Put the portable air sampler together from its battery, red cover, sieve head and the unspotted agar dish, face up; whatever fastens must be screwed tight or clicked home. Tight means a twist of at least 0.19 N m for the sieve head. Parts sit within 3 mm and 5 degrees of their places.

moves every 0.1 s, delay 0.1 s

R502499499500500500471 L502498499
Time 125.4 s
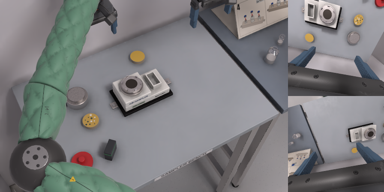C556 R547699451500600500413500450110e673661455 L462723451500600500413500450110e447685326

R498503501500501500500 L498499497500498500500
R493509505500502500500 L491500493500496500500
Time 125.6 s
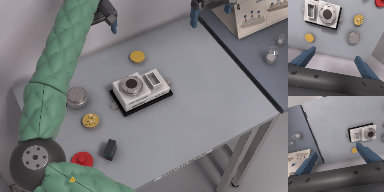C556 R547699451500600500413500450097e673661455 L462723451500600500413500450110e447685326

R485518509500504500500 L481502487500492500500
R478527512500506500500 L472503481500488500500
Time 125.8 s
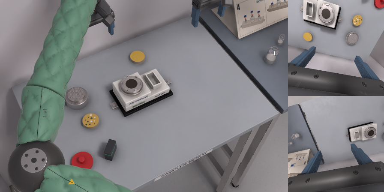C556 R545702453500600500412500452081e671662456 L459723449500600500416500447110e446685324

R473533513500507500500 L465503476500486500500e492506484
R472535515501508501500 L463503475500485500500e492506481
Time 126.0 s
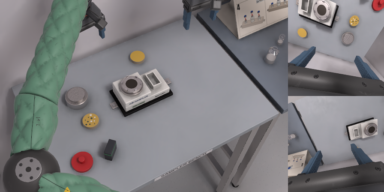C556 R539709456501600500410500456081e667665457 L452724445500600500421500438110e444686320

R472536516501508501500 L465503475500485500500e493505484
R472537517500508500500 L470503478500486500500
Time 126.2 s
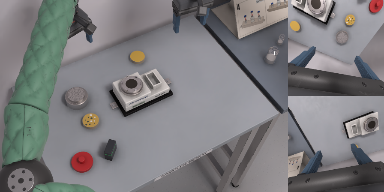C556 R533717459500600500407500462081e661668457 L444725439500600500429500429110e441687314

R472537516500508501500e463522502 L477501484500489501500
R472538517501509501500e463520500 L484501489500493501500
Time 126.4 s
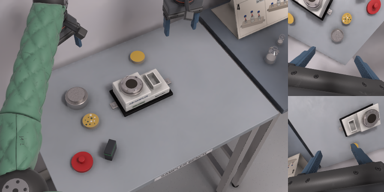C556 R526726463501600499405500468081e655672458 L437726435500600500436500423110e440687309

R472536517501508501500 L493500494500496500500
R471537516500508501500 L498498497
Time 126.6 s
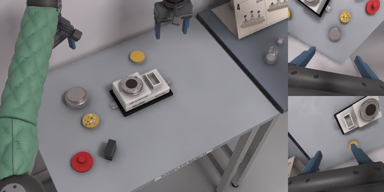C556 R520734467500600500403500474081e649675458 L434727433500600500440500420110e439688307

R472537516500508500500
R472538516501508500500
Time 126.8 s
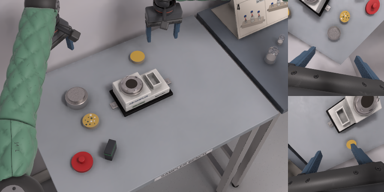C556 R513743470500600499402500480081e642680458 L433727433500600500441500420110e439688306

R472538515501508501500
R473538515501508501500
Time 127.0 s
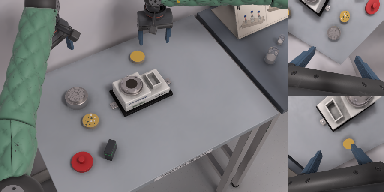C556 R506751474501600500401501486081e634685457 L433727433500600500441500420110e439688306

R475537514501508501500
R478533512501507501500
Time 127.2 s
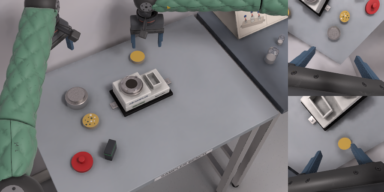C556 R500760477501600500400501492081e627690456 L433727433500600500440500420110e439688306

R484526510501506501500
R491518506500504501500e475517492
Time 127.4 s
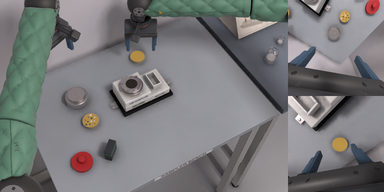C556 R496768480500600500400500497081e621695454 L433727433500600500440500420110e439688306

R496509502500502500500e481513493
Re486509494
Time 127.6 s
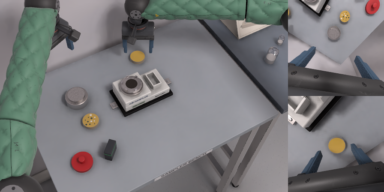C556 R494771481500600499400500500081e618698453 L433727433500600500440500420110e439688306

R501499500
hold
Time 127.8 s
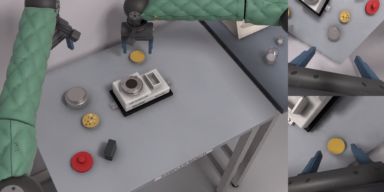C556 R494772481501600500400501500081e617698453 L434727433500600500440500420110e439688306

hold
hold
R502498499
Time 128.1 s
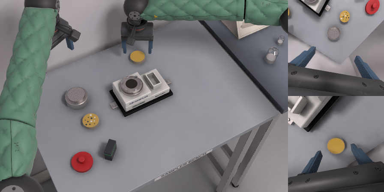C556 R493772481501600500400501500081e617698453 L433727433500600500440500420110e439688306

R503497499 L503497499
R503497499 L504496499
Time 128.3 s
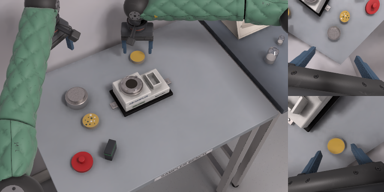C556 R494772481501600500400501500081e617698453 L433727433500600500440500420110e439688306

hold
hold
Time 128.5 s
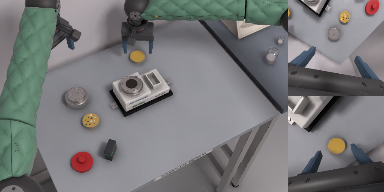C556 R494771481500600500400500500081e617698453 L434726433500600500440500420110e439688306

hold
R501501500500503501500
R501505500500506501500
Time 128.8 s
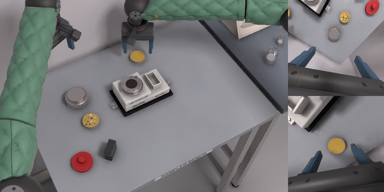C556 R494771481500600500400500500081e617698453 L434726433500600500440500420110e439688306

R501508500500509500500
R501509500500510500500
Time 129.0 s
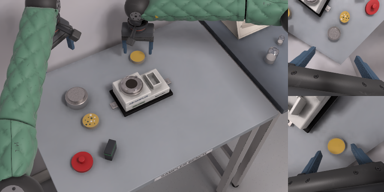C556 R494773481500600500400500504081e618698453 L434726433500600500440500420110e439688306

R501509500500508500500
R501509499500506500500
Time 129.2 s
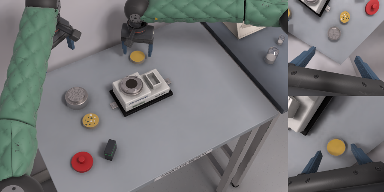C556 R494775481500600500401500512081e617699453 L434726433500600500440500420110e439688306

R501508499
R502507499
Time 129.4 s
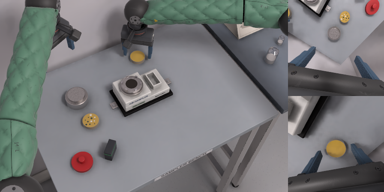C556 R493777481500600500401500517081e617701453 L434726433500600500440500420110e439688306

hold
R501500500
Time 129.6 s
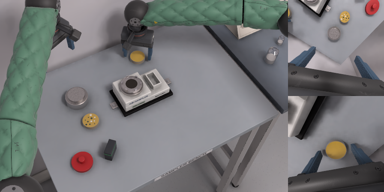C556 R494779481500600500402500517081e617702453 L434726433500600500440500420110e439688306

R501498500501500500460
R501499499500500500460
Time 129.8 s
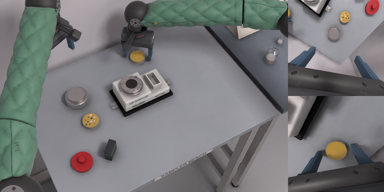C556 R494780481500600500402500517081e617702453 L434726433500600500440500420110e439688306

R501498499500500500460
R502498499500500500460
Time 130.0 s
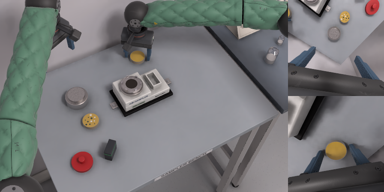C556 R493780481500600500402500517062e616702453 L434726433500600500440500420110e439688306

R502498499500500500490
R501498500500500500490
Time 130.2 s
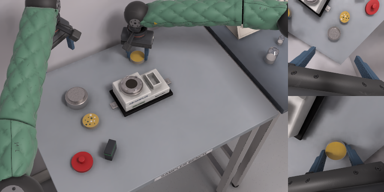C556 R494780481500600500402500517055e616702453 L434726433500600500440500420110e439688306

R501497500500500501490
R501490499
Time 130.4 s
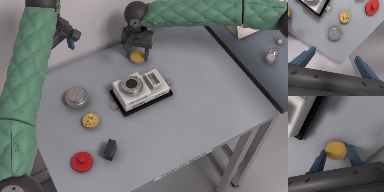C556 R494780481500600500402500517055e616702453 L434726433500600500440500420110e439688306

R502480497500500500500
R501469491
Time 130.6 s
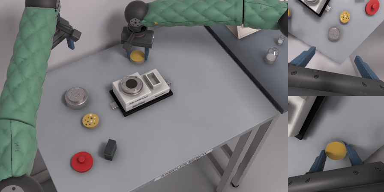C556 R493778481500600500402500517055e617701453 L434726433500600500440500420110e439688306

R500462483
R499461472
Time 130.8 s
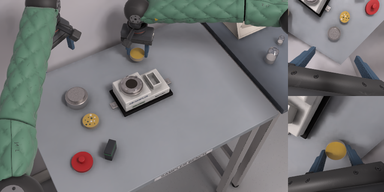C556 R493773479500600500402500517055e617698453 L434726433500600500440500420110e439688306

R498465464
R497471457
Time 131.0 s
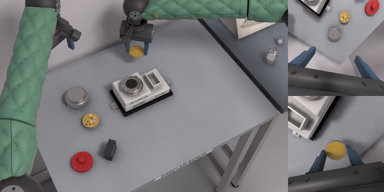C556 R493764474500600500402500517055e618693453 L434726433500600500440500420110e439688306

R497476455
R497481452e488490493
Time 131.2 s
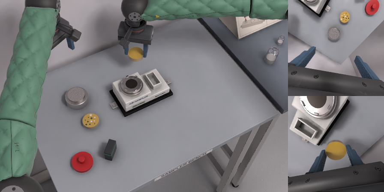C556 R492758465500600500402500517055e619689452 L434726432500600500440500420110e439688306

R497485452
R497491454
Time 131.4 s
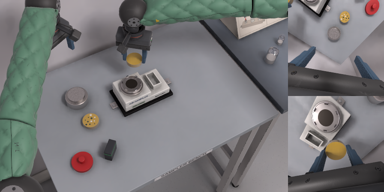C556 R491754455500600500402500517055e618685451 L434726433500600500440500420110e439688306

R498497460
R499502473
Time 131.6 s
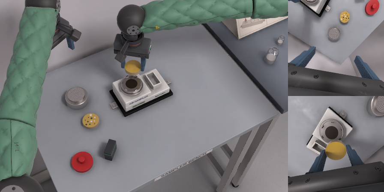C556 R490752444500600500402500517055e617683450 L434726433500600500440500420110e439688306

R500505484
R501503492
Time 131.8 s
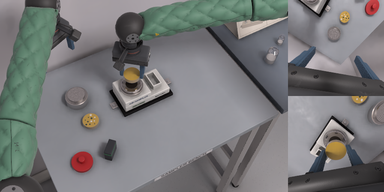C556 R490753438500600500402500517055e616682449 L434726433500600500440500420110e439688306

hold
R501498499
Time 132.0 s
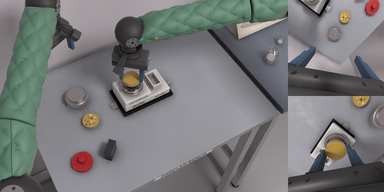C556 R489754436500600500402500517055e615683449 L434726433500600500440500420110e439688306

hold
hold
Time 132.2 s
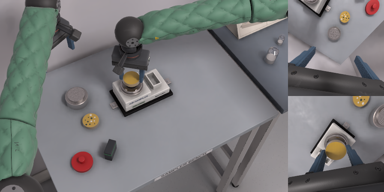C556 R489754436500600500402500517055e615683449 L434726433500600500440500420110e439688306

R502502500
R502506500
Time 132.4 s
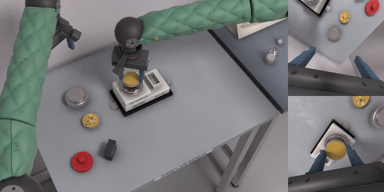C556 R489754436500600500402500517055e615683449 L434726433500600500440500420110e439688306

R501507500
R501506500
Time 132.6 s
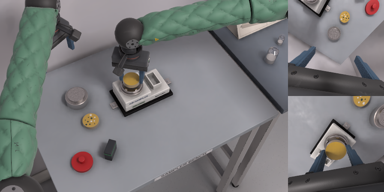C556 R489756436500600500402500517055e615684450 L434726433500600500440500420110e439688306

R501505499
R502503499
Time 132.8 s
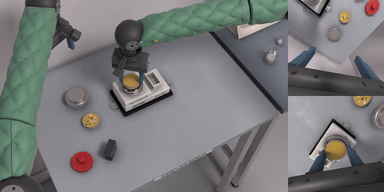C556 R489757436500600500402500517055e615685450 L434726433500600500440500420110e439688306

R502501499
hold
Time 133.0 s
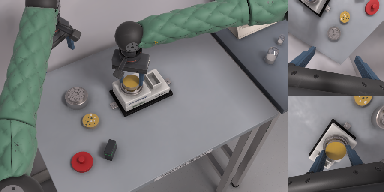C556 R489759436500600500402500517055e615685450 L434726433500600500440500420110e439688306

R501499500
hold
R501499500500500500518
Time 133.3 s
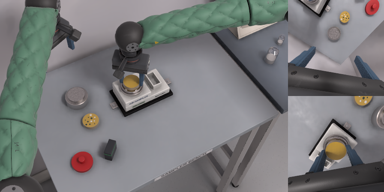C556 R489759436500600500402500517055e615685450 L434726433500600500440500420110e439688306

hold
hold
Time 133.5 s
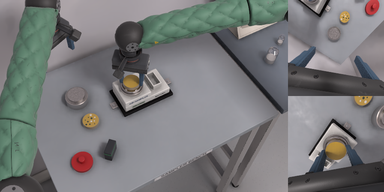C556 R489759436500600500402500517057e615686450 L434726433500600500440500420110e439688306

hold
R502497499
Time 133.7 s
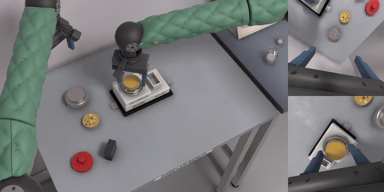C556 R489759436500600500402500517073e615686450 L434727433500600500440500420110e439688306

R501489497
R500482493500501500475
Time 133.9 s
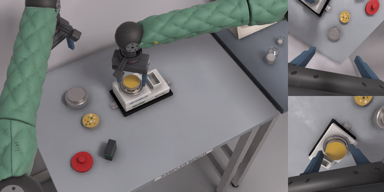C556 R489758436500600500402500517073e615686450 L434726433500600500440500420110e439688306

R495483478
R491490463500502500500
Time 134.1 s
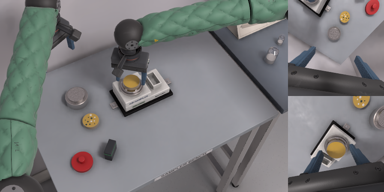C556 R489754434500600500402500518073e615684449 L434726433500600500440500420110e439688306

R488496453500503500500e474498486
R487500449500503500500
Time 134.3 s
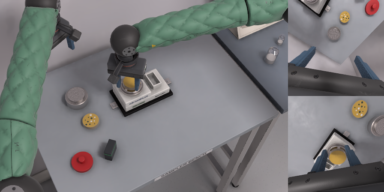C556 R486753424500600500402500520048e612682447 L434726433500600500440500420110e439688306

R487503450500502500500
R487506449500502500500
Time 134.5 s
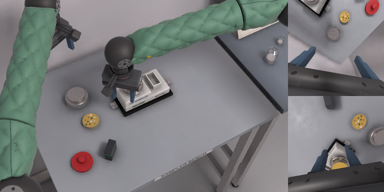C556 R483754413500600500402500522048e607680444 L434726432500600500440500420110e439688306

R488508450500503501500
R488509450500503501500
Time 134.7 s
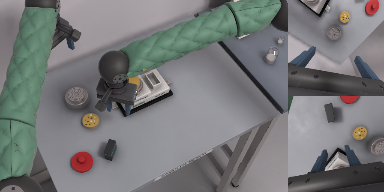C556 R480755402500600500403500524048e601680441 L434726433500600500440500420110e439688306

R489510455500502500500
R490511461500502500500
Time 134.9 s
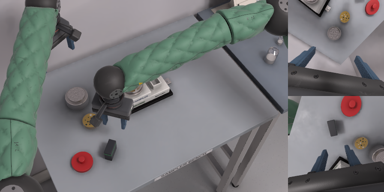C556 R477758392500600500403500526048e595681437 L434726433500600500440500420110e439688307

R494511473
R498510483
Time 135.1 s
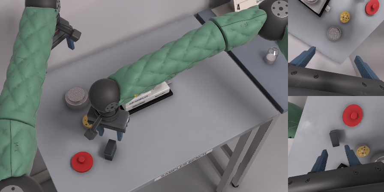C556 R475761384500600500404500527048e590682434 L434726433500600500440500420110e439688307

R500504495e492507495
R501500498
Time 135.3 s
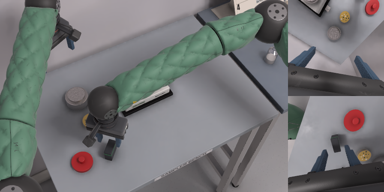C556 R474763382500600500404500527048e588683432 L434726433500600500440500420110e439688307

hold
hold
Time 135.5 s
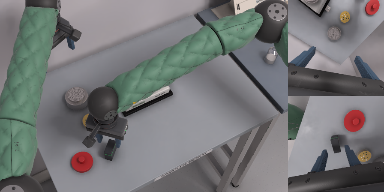C556 R474763382500600500404500527048e588683432 L434726433500600500440500420110e439688307

R501507499
R501515500
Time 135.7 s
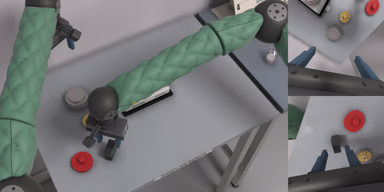C556 R474763381500600500404500527048e588682432 L434726433500600500440500420110e439688307

R501518500
R501516500
